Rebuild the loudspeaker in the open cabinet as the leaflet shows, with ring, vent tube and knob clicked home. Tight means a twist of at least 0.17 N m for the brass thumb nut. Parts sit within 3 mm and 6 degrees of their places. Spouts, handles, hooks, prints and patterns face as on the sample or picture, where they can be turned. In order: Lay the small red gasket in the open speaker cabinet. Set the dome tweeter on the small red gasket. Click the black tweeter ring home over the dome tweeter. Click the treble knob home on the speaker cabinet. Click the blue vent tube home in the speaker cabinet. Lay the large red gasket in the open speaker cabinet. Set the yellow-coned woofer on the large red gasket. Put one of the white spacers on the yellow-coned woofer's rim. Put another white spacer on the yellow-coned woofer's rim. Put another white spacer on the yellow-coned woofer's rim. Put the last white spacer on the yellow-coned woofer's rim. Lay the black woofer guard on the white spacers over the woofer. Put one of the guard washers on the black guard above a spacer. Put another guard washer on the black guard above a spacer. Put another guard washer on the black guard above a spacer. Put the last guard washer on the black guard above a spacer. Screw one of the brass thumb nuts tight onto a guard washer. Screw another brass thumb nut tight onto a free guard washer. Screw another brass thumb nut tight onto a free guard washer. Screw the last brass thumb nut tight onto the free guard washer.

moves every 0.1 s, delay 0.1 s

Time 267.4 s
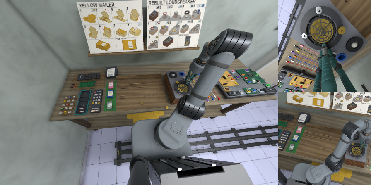C559 R606659374500600500404500529022e584553330

R500500501500512500500
hold
hold
R500500501500477500512
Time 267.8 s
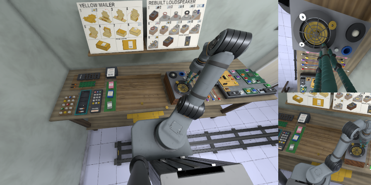C559 R606659375500600500412500547022e584553330

R500500501500453500500
R500500501500444500500
R500500500500445500500
R501500500500445500500
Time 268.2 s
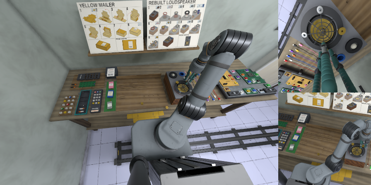C559 R606659375500600500401500485035e585554330

R501500499500445500500
R500500500500445501500
R500500500500444501500e506503496
R500500500500444500500
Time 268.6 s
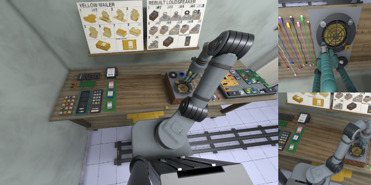C559 R606659375500600500444500417035e587554328

R500500499500445500500
R499500500500445501500
R500500501500445501500
R501500500500445501500
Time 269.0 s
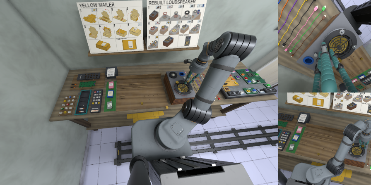C559 R606659375500600500524500403035e588555327

R500499500500445500500
R500499500500445500500
R500500500500445500500
R500501500500444501500
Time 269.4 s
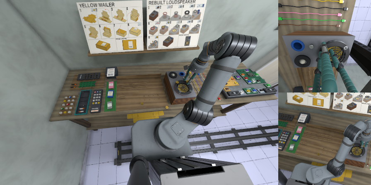C559 R606659375500600500588500452035e588555327

R500500500500444501500
R500500500500445500500e504504497
R500500500500445500500
R500500499500445500500
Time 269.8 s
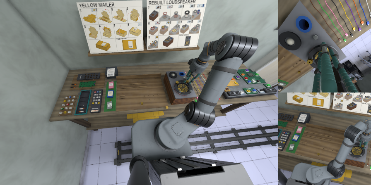C559 R606659375500600500595500532035e590557325

R500500500500445500500
R500500500499445500500
R500500500499445500500
R500500500500444501500
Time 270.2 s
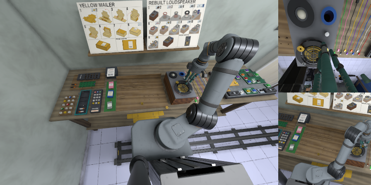C559 R606659374500600500540500591035e590557325

R500500500500444501500
R500500500500445500500
R500500500500453500481
R500500500500491500500
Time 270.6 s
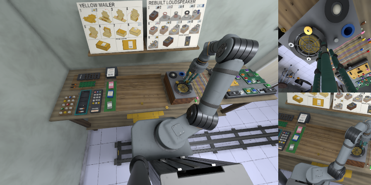C559 R606659375500600500461500592035e590558325

R500500500500532500500
R500500500500552500500e501501499
R500500500500555500500
R500500500500556499500
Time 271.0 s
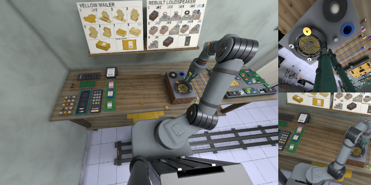C559 R606659375500600500504500600023e590558325

R500500500500555499500
R500500500500556500490
R500500500500556500500
R500500500500555500500
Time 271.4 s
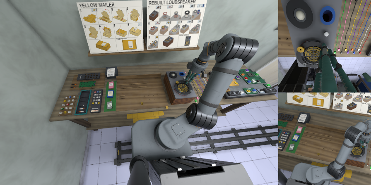C559 R606659375500600500577500564023e589557326

R499500500500555500500
R499500500500555500500
R499500500500556499500
R499500500500556499500e499500500
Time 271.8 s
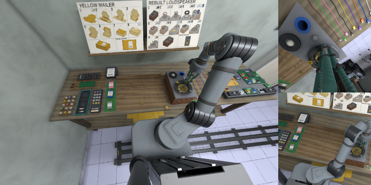C559 R606659375500600500599500487023e588556327

R499500500500555500500
R499500500500555500500
R499500500500555500500
R499500501500555500500
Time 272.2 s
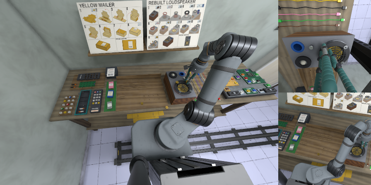C559 R606659375500600500558500419023e588555327

R499500501500555499500
R499500501500556499500
R499500501500556499500
R499500501500555499500
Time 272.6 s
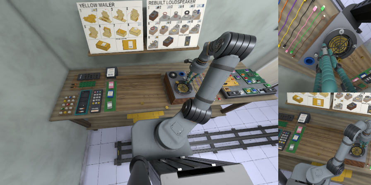C559 R606659375500600500489500401023e587555328

R499500501500555499500
R499500501500555499500e499500501
R499500501500555499500
R500500501500555499500
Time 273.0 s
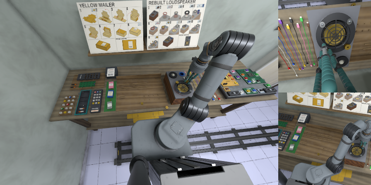C559 R606659374500600500414500449023e586554329

R500500501500555500500
R500500501500556499500
R500500501500552499500
R500500501500533500500
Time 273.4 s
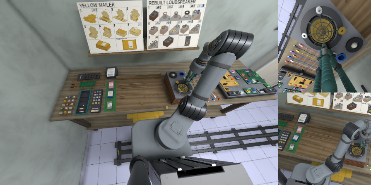C559 R606659375500600500404500529022e584553330

hold
hold
hold
R500500501500477500512
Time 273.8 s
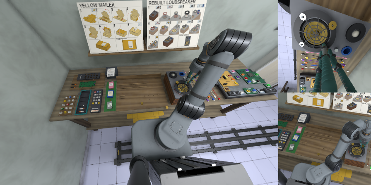C559 R606659375500600500411500546022e584553330

R500500501500454500500
R500500501500445500500
R500500500500445500500
R500500499500444500500
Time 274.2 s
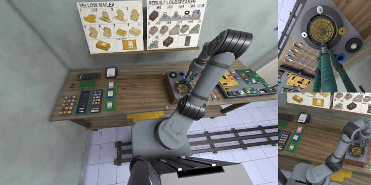C559 R606659375500600500401500484035e585554330

R501500499500445500500
R500500500500444501500e506503496
R500500500500445501500
R500500499500445501500
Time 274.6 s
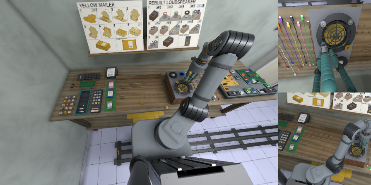C559 R606659375500600500445500416035e587554328

R500500500500445500500
R500500501500445500500
R500500500500445500500
R500500500500445501500
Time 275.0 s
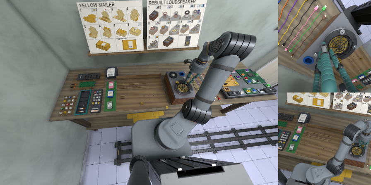C559 R606659375500600500514500401035e587555328

R500500500500444501500
R500500500500445500500
R500500500500445500500
R500500500499445501500e504504497
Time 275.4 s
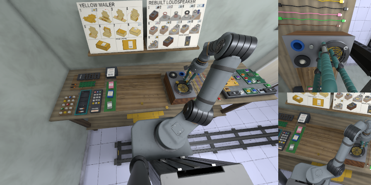C559 R606659375501600500588500452035e588555327

R500500500499444501500
R501500500500444500500
R500500500500445500500
R499500500500445501500
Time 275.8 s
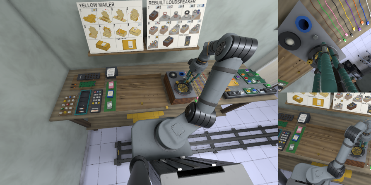C559 R606659375500600500597500523035e589557326

R500500500500444501500
R501500500500445500500
R500500500500445500500
R500500500500445500500
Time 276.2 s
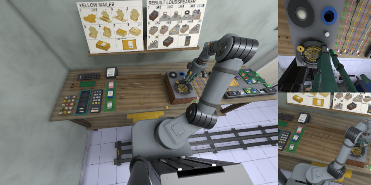C559 R606659375500600500540500592035e590557325

R500500500500445500500
R500500500500444500500
R500501500500452500481
R500501500500491500500
